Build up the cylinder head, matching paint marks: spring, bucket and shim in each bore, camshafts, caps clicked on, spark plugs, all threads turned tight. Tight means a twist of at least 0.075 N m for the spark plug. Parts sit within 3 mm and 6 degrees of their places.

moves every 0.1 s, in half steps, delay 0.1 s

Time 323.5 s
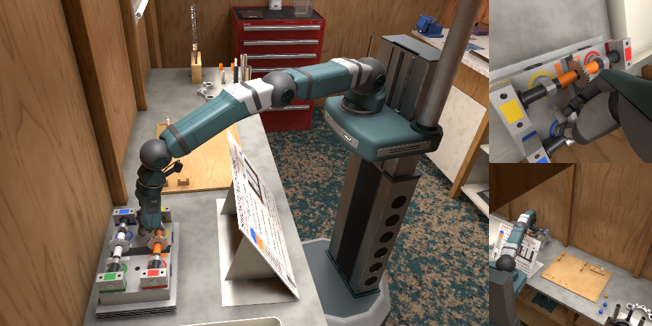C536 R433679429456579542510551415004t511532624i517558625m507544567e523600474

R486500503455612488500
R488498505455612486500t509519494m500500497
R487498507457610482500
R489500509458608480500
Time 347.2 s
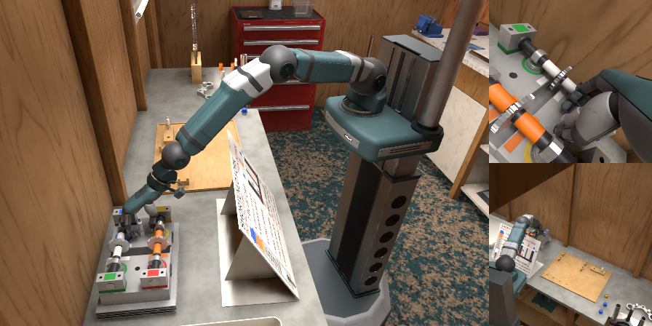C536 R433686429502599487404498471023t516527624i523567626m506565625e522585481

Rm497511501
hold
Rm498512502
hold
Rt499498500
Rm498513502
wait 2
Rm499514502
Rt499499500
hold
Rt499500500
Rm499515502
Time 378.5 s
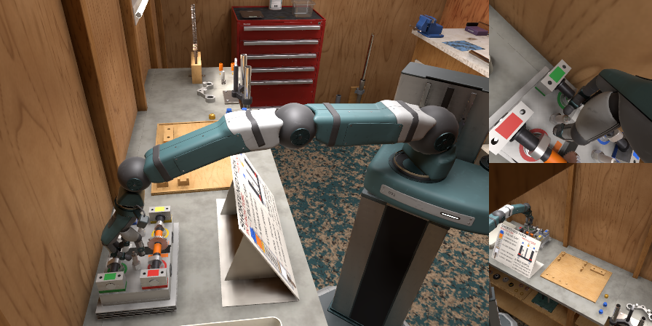C536 R434678401528595516411532469009t515528624i516562625m507543568e529597421

R508502487534390506500t500501500i499502501m500500502
R509502490534392501500m500500502
R510504492534392499500m500500502
R511502494532390495500
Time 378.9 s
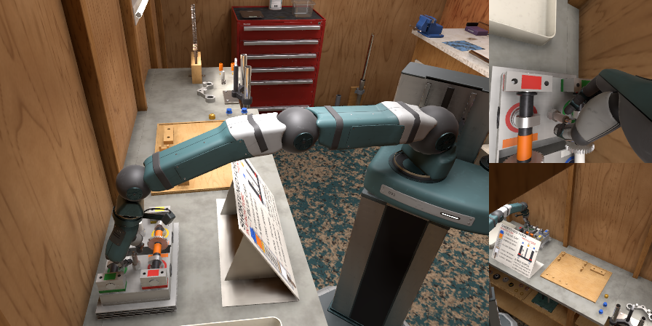C536 R435678400497586551457545422009t515529624i515564626m506543572e529598417

R512502498532390494500m500501502
R511502502529390492500
R512502504526390489500
R509502508523390486500t500505500i501494500
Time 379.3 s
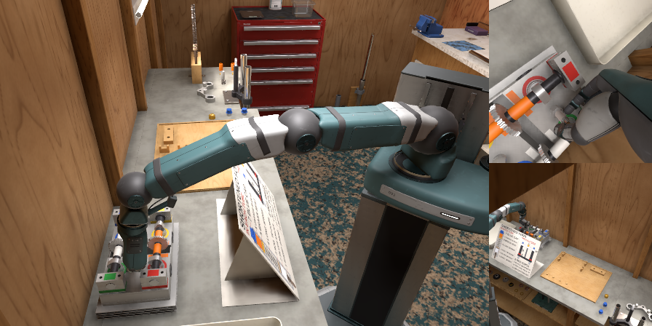C536 R436678400458576550526562426009t515529624i515564626m506543574e530597415

R508508510520390485500
R505508509513414487500t500503500i501493500
R501506504506458494500t499505498i500495498
R499506503501488497500t500513496i502490496m500500498
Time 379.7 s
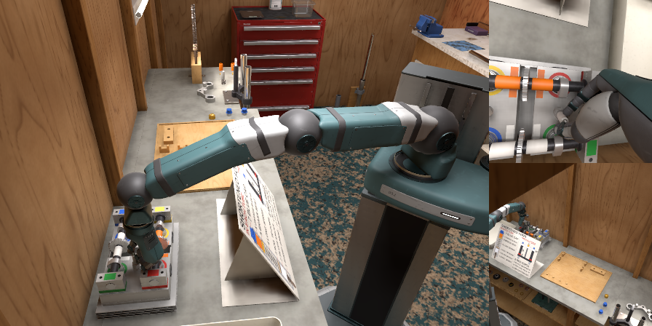C536 R436679400441576527566565461007t516529625i516560626m507544574e530598415

Rt500520494i502485494m500500497
Rt500520494i503485494m500500497
R497504499497526503500t500519494m500500497
R496506493491570510500t500518494m500500497
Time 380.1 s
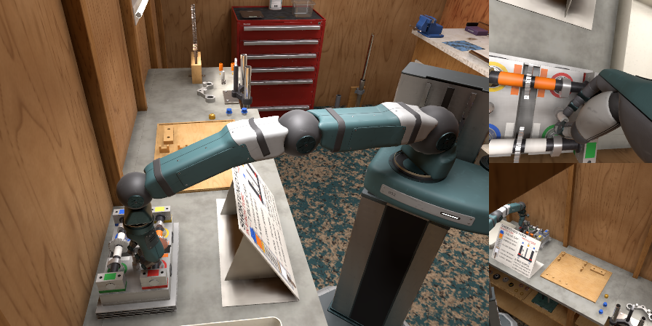C536 R436679400442576530563565457005t516531625i516559625m507544571e530598415

R493504492484602514500m500500497
R491504492477612514500m500500497
R488502496475612513500
R489502499472612512500t504518494m500500497
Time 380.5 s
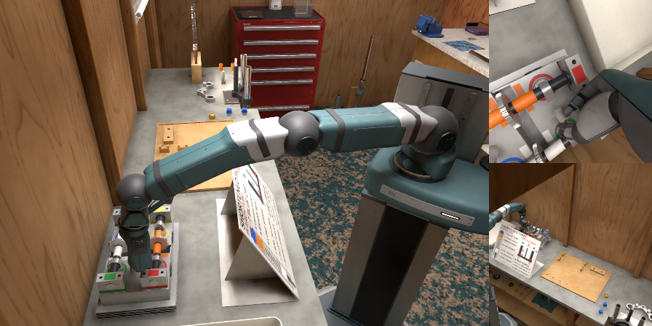C536 R436679400469578554507559419004t513531624i517558625m507544567e530599415

R488500502470612510500
R489500504467612507500t506518494i501486495m500500497
R489500506465612503500
R488498508466612499500
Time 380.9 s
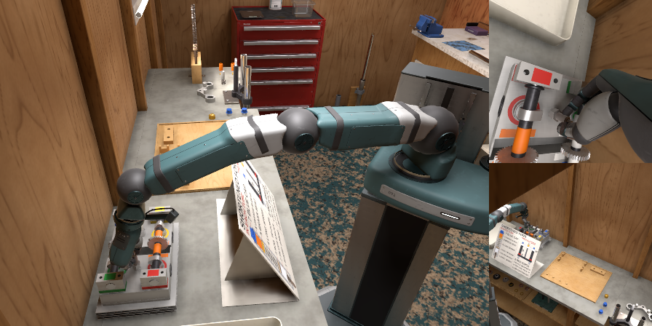C536 R435679400508590544440539431002t513534623i516559625m507544564e529597418

R489498510465610497500t506515496m500501499
R491500511466608494500
R494500515467608490500
R496502514470610485500
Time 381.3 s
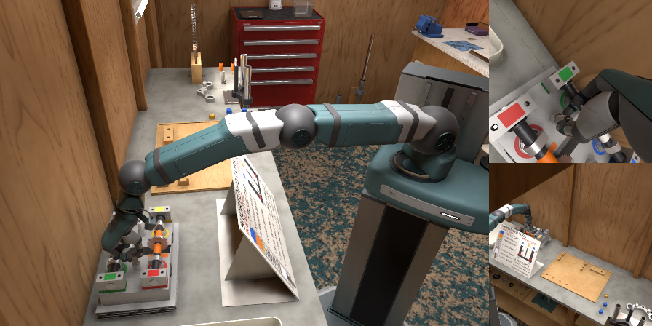C536 R435679401534594497406534496002t516535624i516559625m507545563e528597422

R498502513471610484500
R503504514473610484500
R506504511477610481500
R508504510480610477500
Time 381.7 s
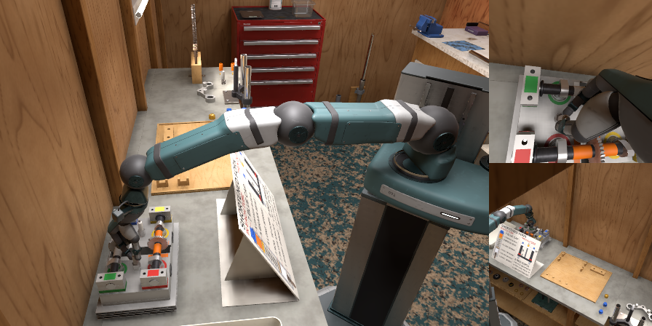C536 R434679401527586458428548551003t516534624i516559625m507545563e528597424

R509502508484610478500
R512502504487612479500
R513502500491612480500
R514500497494612481500
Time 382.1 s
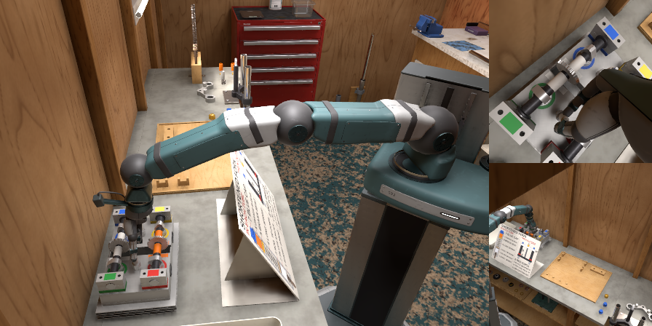C536 R435679402495579439494561579005t516531625i516558625m507545563e528597424

R513500494497612484500
R512498492498614488500t502518494i502488496
R506496494500564494500t501509497i501494498
R497492499501474502500t501500500i500499500
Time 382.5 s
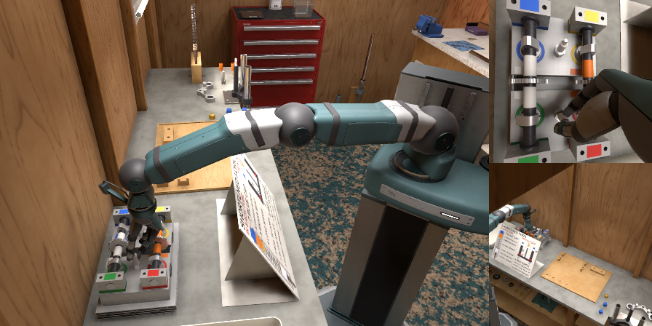C536 R436679402464580452549560564006t517531625i516558625m507545563e528597421

R491490503499410509500t500498500i500502500
R489492504501388515500t499496500i499503500
R487496500504384518500i500501499
R489498498506386519500
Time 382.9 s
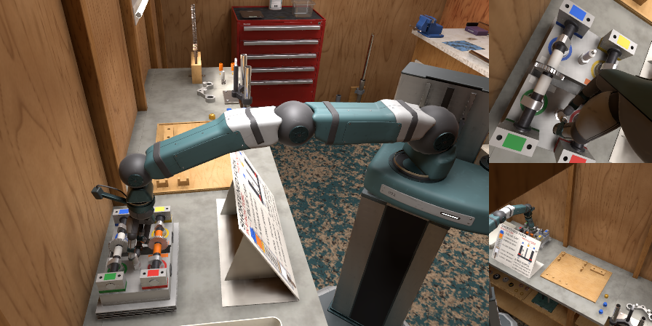C536 R435678402497579439491561579011t516527625i515562625m507545563e528597424

R489498498511388521500t500499500
R490498495514388523500
R492496490518390521500
R496498489522390520500m500500502
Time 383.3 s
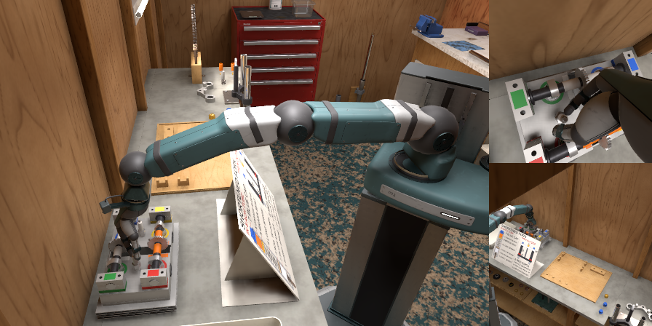C536 R435678401529587459427547549012t516527625i516562624m507545563e528597424

R498498488525390519500t499501500i499501501m500497504
R499498485527390518500t499502500m500499507
R501498485529392516500t499502499i500501500m500500505
R504498486532392512500i500501500m500500503
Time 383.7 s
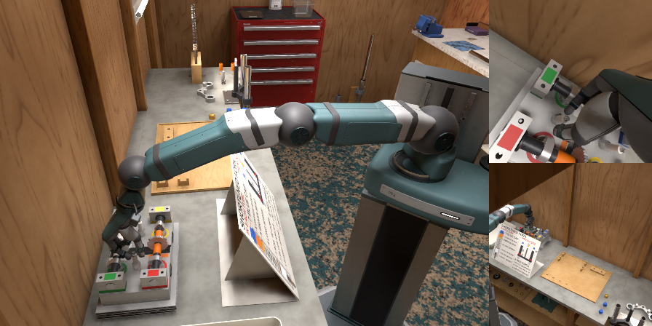C536 R434678401532595504407533485010t515528625i515563625m507543569e528597422

R506500487533392510500m499500502
R509502489534392506500m499500502
R509504490534390501500m500500502
R511504494534390499500m500500502
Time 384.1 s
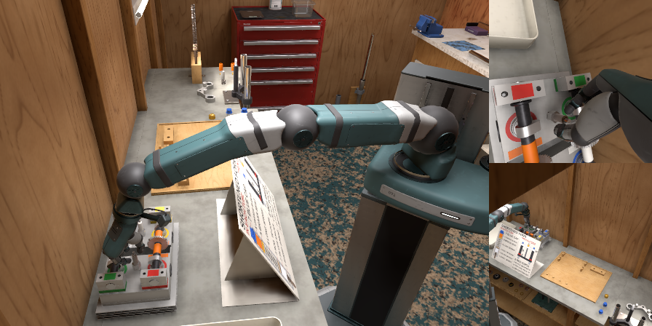C536 R435678400507589545442540429010t515529624i515564625m506543571e529597418

R511502496533392497500m500500502
R512502498532392494500m500500502
R511502501528390490500
R510502503528390488500m500501502
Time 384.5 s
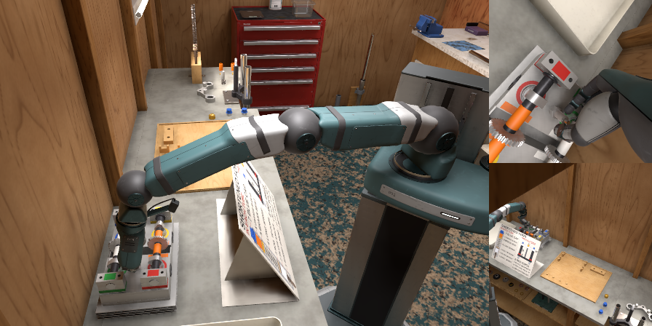C536 R436678400467578554508559420010t515529624i515564625m506543573e530597415

R509504508523390486500t500504500i501495500m500501501
R510508509520390485500
R505508509513412487500t500504500i500495500
R502506506506456494500t500502499i500497499
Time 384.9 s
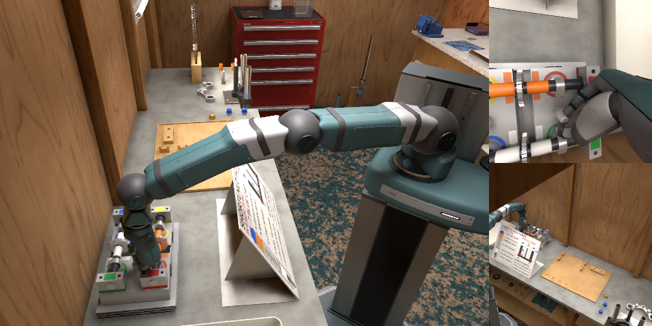C536 R436679400442576529563565458007t516530625i516561626m507543574e530598415

Rt500509497i501491497m500500498
Rt500516495i502486495m500500497
Rt500518495i502485495m500500497
R499502498497526503500m500500497
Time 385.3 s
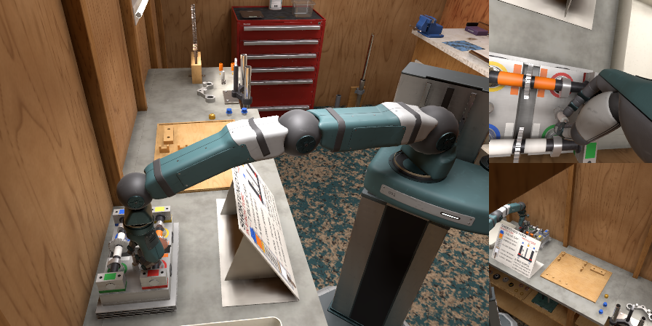C536 R436679400441576526566565462005t516531624i516559625m507544571e530598415

R496504495491570510500m500500497
R493504492484600514500m500500497
R489502493477612514500m500500497
R488502496475614513500
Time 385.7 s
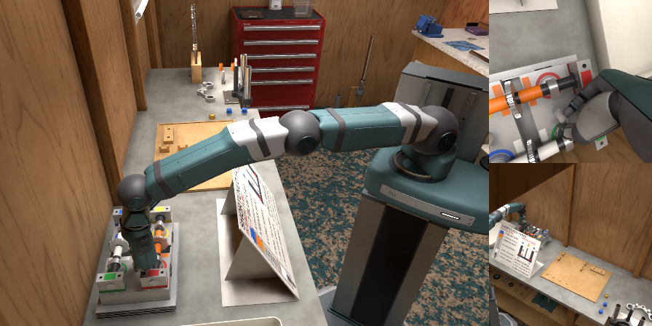C536 R436679400460576550524562425005t513531624i516558625m507544568e530598415

R487500500472612510500t504518494i502487495m500500497
R488500502469612508500
R487500504467612507500t506516495m500500497
R487500506465612503500
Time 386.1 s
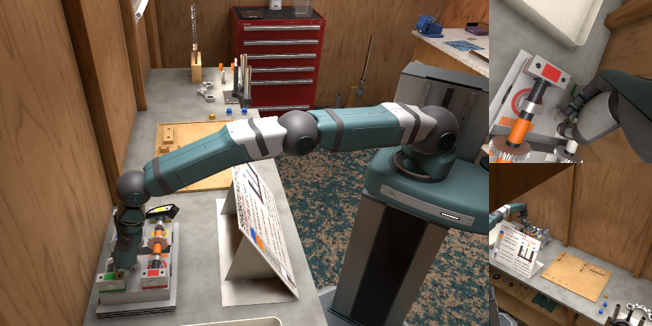C536 R435679400499586550455544422003t513533623i516559625m507544565e529598417

R490500508466612501500
R491500511465610497500m500501499
R494500513466608494500t504515495i503485494
R494500513469608489500
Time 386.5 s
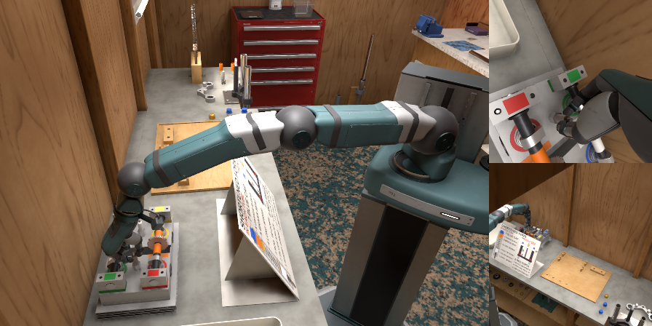C536 R435679400529595514410532471002t515535623i516559625m507545563e529597421

R496502514470610485500
R498502513471610484500
R503502514473610484500
R506502511477610481500
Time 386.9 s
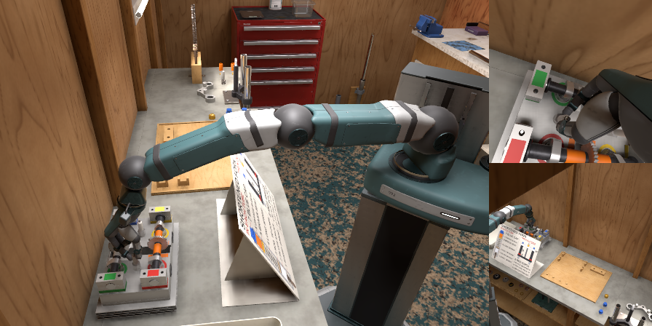C536 R434679401532589468418543537002t515534623i517558625m507545563e528598424

R508502510480610479500
R509502508484610478500
R512502504488612477500
R513500500490612478500t504517494i501486495
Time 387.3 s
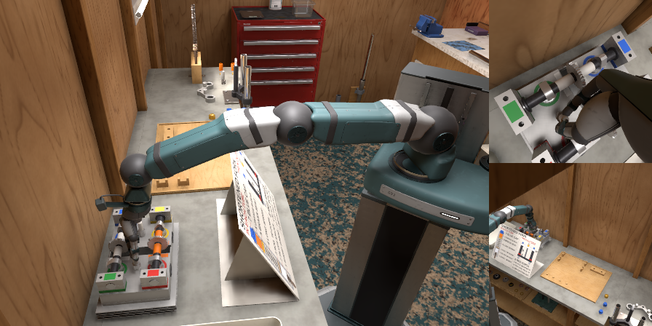C536 R435679402505580440475559577005t515531624i517558625m507545563e528598424

R513500496494612481500
R515498493497614486500
R514498491500614487500
R506496494500564494500t501510497i501494498
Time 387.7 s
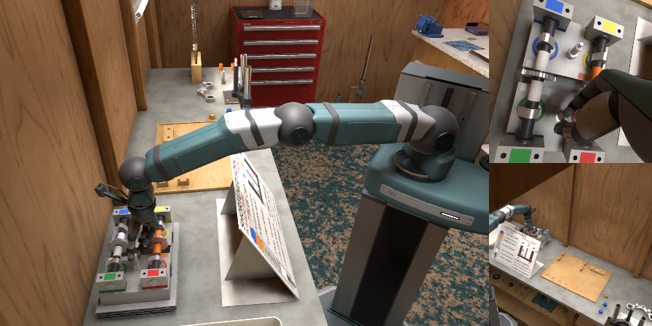C536 R436680402466580451546560565005t516531624i516557624m507545563e528598422

R497492499499474503500t499500500i500501500
R491490503499410509500t500498500i500503500
R489492504500386513500t499497500
R487496500504384518500
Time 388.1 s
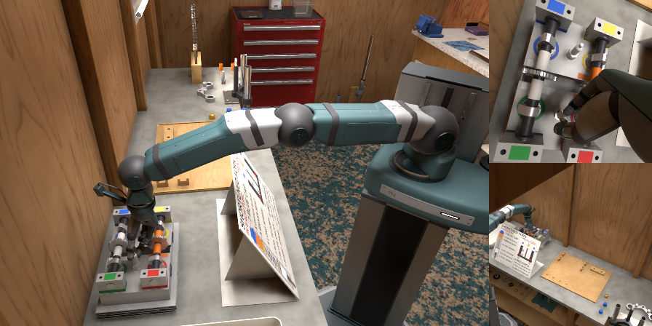C536 R435678402487579440510561578009t516529624i516561625m507545563e528598423

R489500498507386521500
R490498495510390522500
R491496492514390523500
R492496490518390521500
